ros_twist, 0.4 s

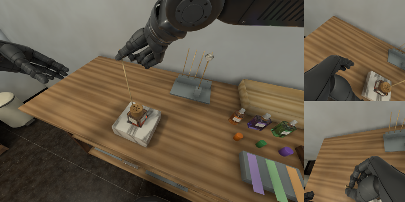R 487 42 302, 14 81 -57, 79 -44 -43, 0, tips 18 26 125, 20 38 114, 5 34 93, -10 40 66, -21 40 59. L 467 238 269, -13 -75 -64, -92 -15 36, 96, tips 15 12 123, 21 -106 124, 4 -106 125, -13 -107 122, -28 -104 102. Base. Head -4 36. Camera 166 -5 458, 69 -6 -72, -8 -100 1

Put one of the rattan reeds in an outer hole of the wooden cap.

right_twist: {linear: {x: 0.001, y: -0.003, z: -0.013}, angular: {x: 0.00, y: 0.00, z: 0.00}}
right_gripper: {position: 0.000}
right_thumb: {thumb_x: 0.000, thumb_y: 0.000, thumb_z: 0.000}
right_index: {index_x: 0.000, index_y: 0.000, index_z: 0.000}
right_middle: {middle_x: 0.000, middle_y: 0.000, middle_z: 0.000}
right_ring: {ring_x: 0.000, ring_y: 0.000, ring_z: 0.000}
right_little: {little_x: 0.000, little_y: 0.000, little_z: 0.000}
left_twist: {linear: {x: 0.000, y: 0.000, z: 0.000}, angular: {x: 0.00, y: 0.00, z: 0.00}}
left_gripper: {position: 0.096}
left_thumb: {thumb_x: 0.000, thumb_y: 0.000, thumb_z: 0.000}
left_index: {index_x: 0.000, index_y: 0.000, index_z: 0.000}
left_middle: {middle_x: 0.000, middle_y: 0.000, middle_z: 0.000}
left_ring: {ring_x: 0.000, ring_y: 0.000, ring_z: 0.000}
left_little: {little_x: 0.000, little_y: 0.000, little_z: 0.000}
cmd_vel: {linear: {x: 0.000, y: 0.000}, angular: {z: 0.000}}
head: {pan: 0.00, tilt: 0.00}
